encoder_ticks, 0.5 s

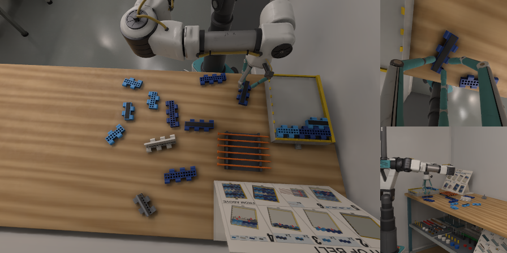R joints 71 66 -71 117 -98 93 15, 417 -247 53, 1 1 -100, -82 -57 -1, 33, tips 0 -29 199, 17 10 199, -17 10 200. Torso joints 345. Base. Camera 611 -684 682, -27 20 -94, 60 80 0
2861,2793,1242,3384,934,3109,2222,33,0,-29,199,17,10,199,-17,10,200,345,0,0,2048

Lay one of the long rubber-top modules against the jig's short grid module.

2839,2795,1203,3374,900,3058,2216,32,0,-29,199,16,10,199,-17,10,200,345,0,0,2048
